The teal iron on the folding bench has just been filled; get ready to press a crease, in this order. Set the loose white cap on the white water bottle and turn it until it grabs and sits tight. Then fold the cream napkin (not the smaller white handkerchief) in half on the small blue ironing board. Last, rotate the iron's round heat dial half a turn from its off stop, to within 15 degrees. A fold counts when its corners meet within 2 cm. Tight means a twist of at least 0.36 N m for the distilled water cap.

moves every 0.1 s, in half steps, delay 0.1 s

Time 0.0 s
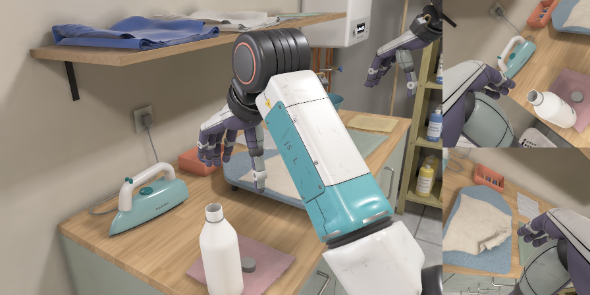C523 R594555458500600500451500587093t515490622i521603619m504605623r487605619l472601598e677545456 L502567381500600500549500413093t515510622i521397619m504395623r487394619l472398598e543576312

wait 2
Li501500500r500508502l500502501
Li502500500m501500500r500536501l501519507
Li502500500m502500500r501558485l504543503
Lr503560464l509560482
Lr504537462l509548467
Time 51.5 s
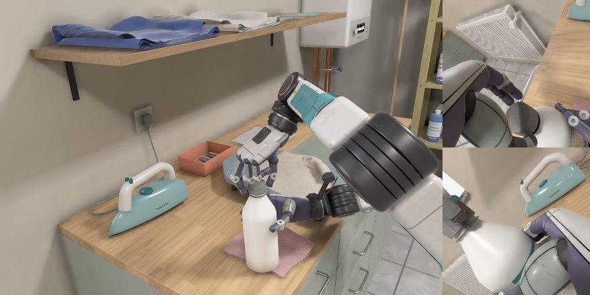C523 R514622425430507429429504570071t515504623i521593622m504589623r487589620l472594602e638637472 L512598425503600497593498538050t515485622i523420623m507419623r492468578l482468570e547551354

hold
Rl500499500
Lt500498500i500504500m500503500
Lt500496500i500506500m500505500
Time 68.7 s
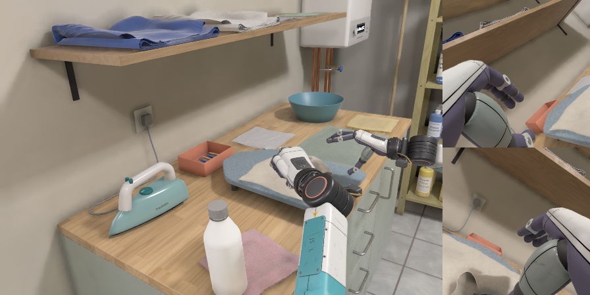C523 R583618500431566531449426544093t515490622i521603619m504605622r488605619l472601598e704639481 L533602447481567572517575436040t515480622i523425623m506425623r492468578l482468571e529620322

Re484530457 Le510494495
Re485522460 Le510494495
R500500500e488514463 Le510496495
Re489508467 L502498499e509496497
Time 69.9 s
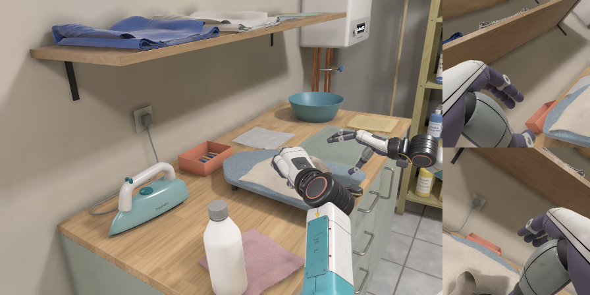C523 R584618500431566531449426544093t515490622i521603619m504605622r488605619l472601598e699648464 L534602446481567572517574435040t515480622i523425623m506425623r492468578l482468571e533618320

hold
R498496501t500501500m500499500r500499500 L502498501
R486484512500498500500t500504500i500497501m500495500r500495500l500498501 L506504508499496502500
R474474523500492500500t500507500i500494502m500492500r500492500l500495503 L514512517499488502500
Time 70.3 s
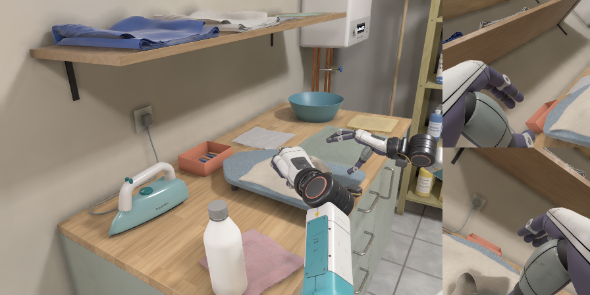C523 R583617501431565531449426544093t515491622i521603619m504604622r488605619l472601599e698647465 L534602447481567572517574435040t515480622i523425623m506425623r492468578l482468571e533618320

R479490521500486500500t500510500i500491503m500490501r500490500l500493504 L524520530499480502500
R492514512500482500500t500511500i500490503m500489501r500490500l500493503 L533526542498472501500
R498524508502482501500t500511500i500489502m500489500r500490500l500493503 L537530549497466503500
R498526508502482501500t500511500i500489501m500489500r500489500l500492503 L540532552499464504500
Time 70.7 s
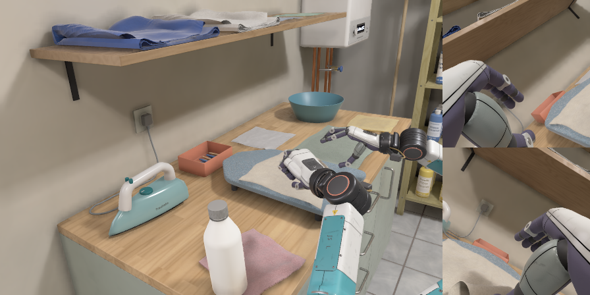C523 R579617504428565522444426536071t515504622i521591622m504590623r488591619l472592603e700640471 L540608455465567565529574439040t515480622i523425623m506425623r492468578l482468571e536635342

R496526507500480500500t500510500i500489501m500489500r500489500 L541534550499464504500
R496522507500480500500t500507500i500490500m500489500r500489500l500493502 L539534550497464503500
R494520505500484500500t500505500i500496500m500495500r500495500l500492502e522444530 L539534550497464503500
R495518503500488500500t500505500i500499500m500495500r500495500l500492502 L538532547499466504500
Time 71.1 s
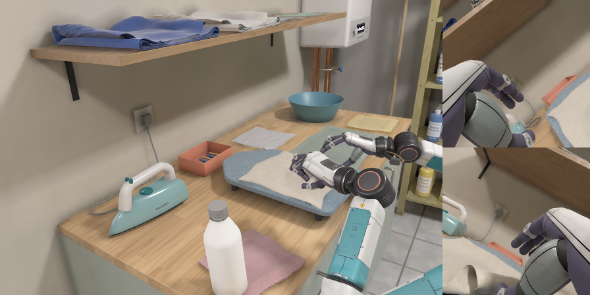C523 R577623506425565513440426529050t515514622i521579623m504578623r488579619l472585606e703633474 L547615465449567554542574447040t515480622i523425623m506425623r492468578l482468571e545648364

R494514505500492500500t500506500i500497500l500494501 L531534541499470504500
R493510504t500500499m500497499l500499500e497482510 L525536535499476504500
R489506501t501513497i500488499m500493498r500493500l500497500e494490505 L516536522499486502500
R489506501t500498500i500499500m500501500r499500500l500499500e491494503 L508536509
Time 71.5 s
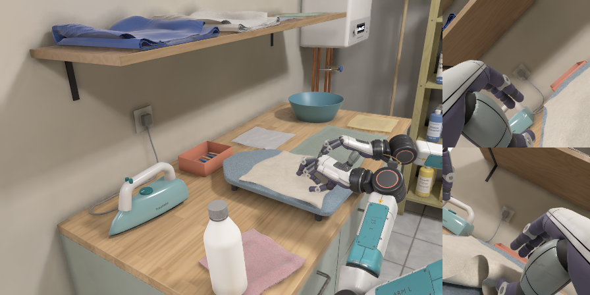C523 R576626506425565509438425526041t515518622i521576623m504574623r488575619l472578607e705626478 L553623473438566542550575456040t515480622i523425623m506425623r492468578l482468571e559654381

R488506498t499500501r500502500e489496503 L500534500
R487506496m500503501l500501500e489498503 L498528499500500500500
R486506498m500501500r500501500e489498503 L499518498
R488506498e489500501 L499508498
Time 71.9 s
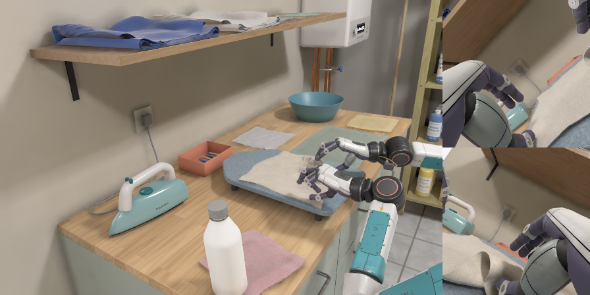C523 R573627506425565509438426526040t515520622i521575623m504575623r488576619l472577607e703625479 L553630474437567541550574456039t515480622i523425623m506425623r492468578l482468571e561657379

R490508497e492502500
R495512496
R501512498 L501502498t500502501
R502510501 Lt500503501
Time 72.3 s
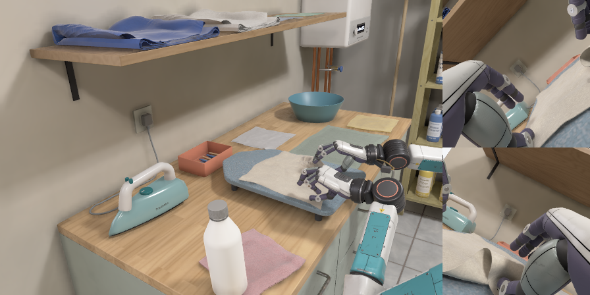C523 R571630506425565510438426526040t515520622i521575623m504575623r487576619l472578607e701625479 L553631473438566541550574456038t515478621i523425623m506425623r492468578l482468571e561657379

R501506498
Lt500504501
Rt500499500 Lt500505501
hold
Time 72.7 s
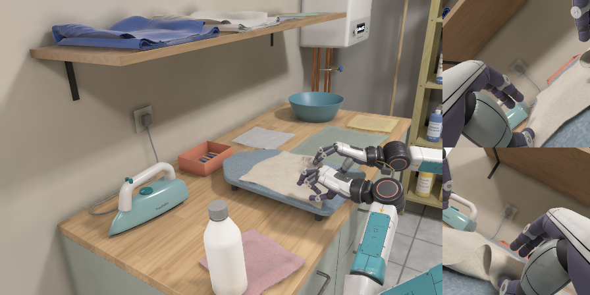C523 R572631506425565509438426526039t514521622i521575623m504575623r487576619l472578607e702626479 L553631473437567541550574456037t515478622i523425623m506425623r492468578l482468571e561657378

Rt501498500 Lt500506501
R504502501500502500500
R510502503
R517502505500504500500t500497500 Lt499507501
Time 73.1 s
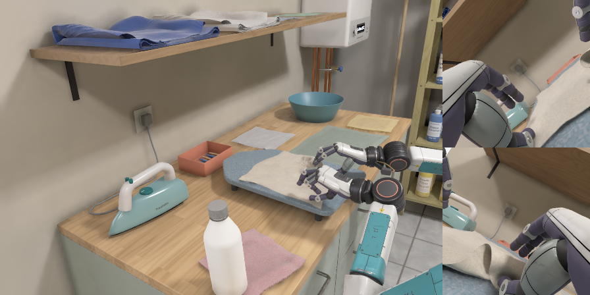C523 R572631506425565510438426526038t515522622i521575623m504575623r487576619l472578607e702626478 L553631473438567541550574456038t516478622i523425623m506425623r492468578l482468571e561657378

R525500508500508500500 L499502502
R531500509500510500500t499496501
R533500508500508500500t499495501 L500502500t500507501
R533500508500508500500
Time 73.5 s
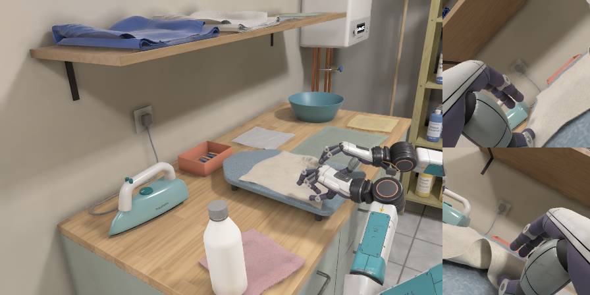C523 R577631508426565514440426529038t516522622i521575623m504575623r487576619l472578607e705630476 L553630473437567541551574456038t516478622i523425623m506425623r492468578l482468571e561657378

R531500509500508500500 L500502500t499508501
R532502510500508500500t498495500 L500502500
R534502511500510500500
R532500510500510500500t498494501 Lt499508500
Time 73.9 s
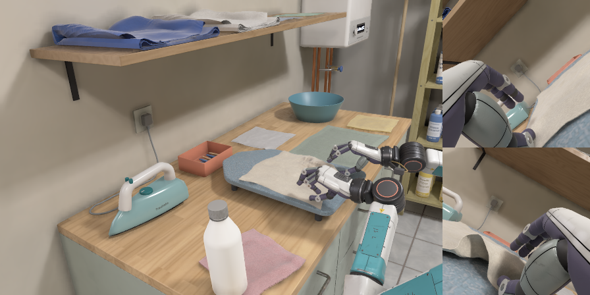C523 R585631510427565518442426533038t516522622i521575623m504575623r487576619l472578607e711633473 L553630473437566541550574456039t515479622i523425623m506425623r492468578l482468571e561657378

R531500509500508500500t498494501
R531502508500508500500 L500504500t499508501
R531502508500508500500t497495501 Lt499508501
R529502507500508500500
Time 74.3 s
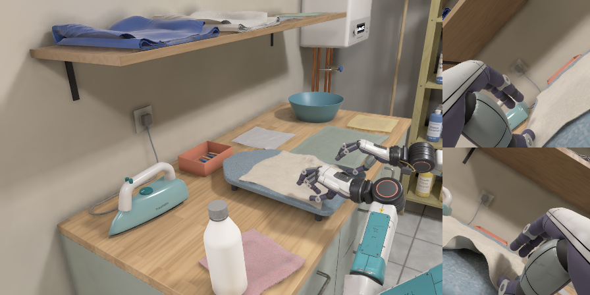C523 R592631512428565523445425537039t516521622i521575623m504575623r487576619l472578607e715637470 L553630473437566541550575456039t515479622i523425623m506425623r492468578l482468571e561657378

R529502509500508500500t497494500
R523500507501506498500 Lt499509501
R515496505501506498500t497493500 L500502500
R505486504500508500500
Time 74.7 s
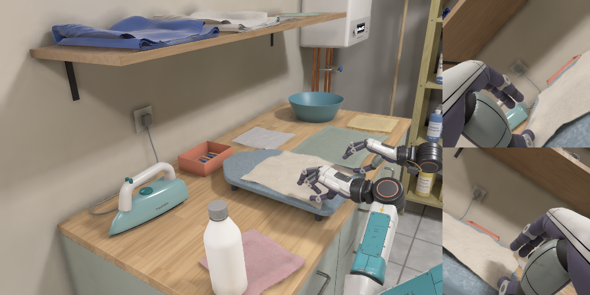C523 R598630514430566528447426541041t515519622i521575623m504575623r487576619l472578607e720639466 L553630474437566541550575456040t514480621i523425623m506425623r492468578l482468571e561657379

R495478503500508500500
R493478502500508500500t500500501 Lt501509501
R495484503500506500500t502504500
R498492501t502505500 Lt500508502
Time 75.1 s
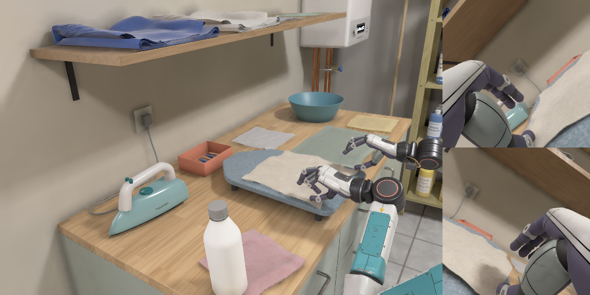C523 R597627514431566531449426544044t513515622i521575623m504575623r487576619l472578607e717640466 L553630473437566541550574456040t515480621i523425623m506425623r492468578l482468571e561657379

hold
Lt500507501
R502500501
hold
R494500498
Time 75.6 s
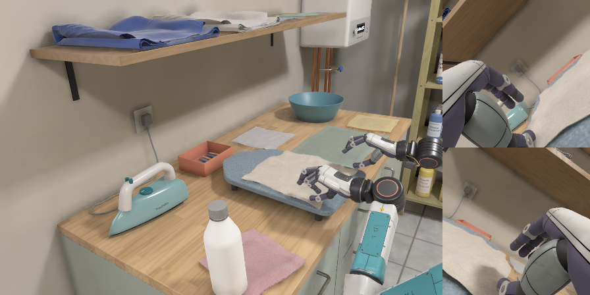C523 R597626515432566532449426544040t515520622i521575623m504575623r487576619l472578607e716640466 L553630473437567541550574456040t515480622i523425623m506425623r492468578l482468571e561657379

R483502495 L499504502t501507501
R475504494
R468504494
R468504494 L500504500t501506501
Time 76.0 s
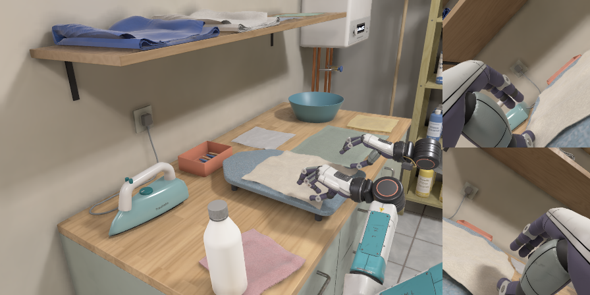C523 R594627514432566532449426544040t515520622i521575623m504575623r487576619l472578607e713642466 L553630474437567541550574456040t514480622i523425623m506425623r492468578l482468571e561657379

R472506496
R484512497
R494516500
R498514499
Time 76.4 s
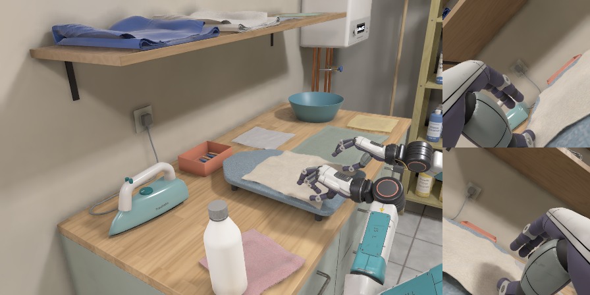C523 R588628513432566532449426544040t515520622i521575623m504575623r487576619l472578607e708644466 L553630474437567541550574456040t515480622i523425623m506425623r492468578l482468571e561657379

R500510500 L500502500
R506504495 L506502495
R509502490 L511502491t502506500e499500498
R513500485 L517502484
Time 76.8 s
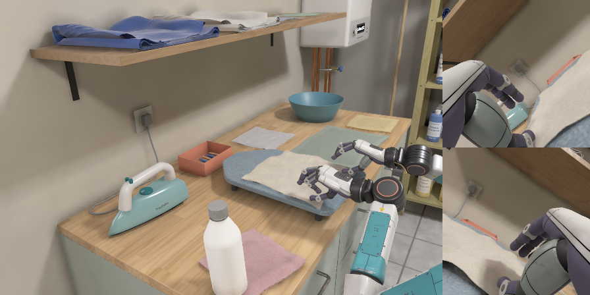C523 R589631513432566532449426544039t515521622i521575623m504575623r487576619l472578607e708645465 L554630473437567541550574456040t515480622i523425623m506425623r492468578l482468571e561657379

R520500483 L521502479
R523500480t500498500 L525502479
R523500480t500498500 L527502479
R522500482t500497500 L525500479
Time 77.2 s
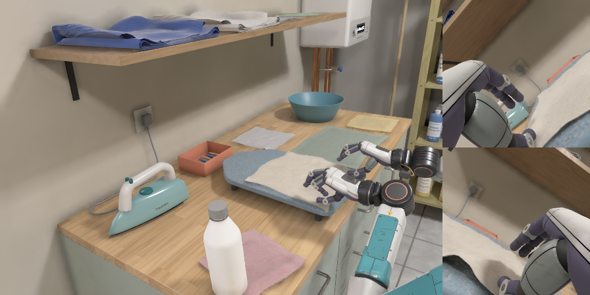C523 R592631509432566532449426544038t515522622i521575623m504575623r487576619l472578607e712646463 L558630470437566541550575456039t516479621i523425623m506425623r492468578l482468571e562658378

R522500482 L525500479t499506501
R522498482t500496500e517510484 L525500479
R520496481e515510484 L525498479
R517490484e515502492 L520492483
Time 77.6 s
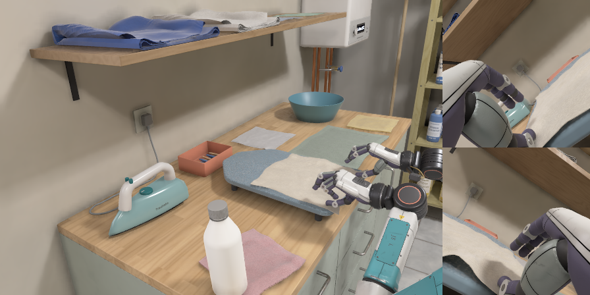C523 R598631505432566532449426544039t515521622i521575623m504575623r487576619l472578607e717648460 L564630465437566541550575456040t516480622i523425623m506425623r492468578l482468571e565660377

R515484486e515496498 L517486484t499504500
R521484479t500500501e519498493 L521484479e520508504
R528492471t500501500e523508480 L527490475t500497500e537520497
R532502470t500502500e524518470 L532500472t500496500e550530486
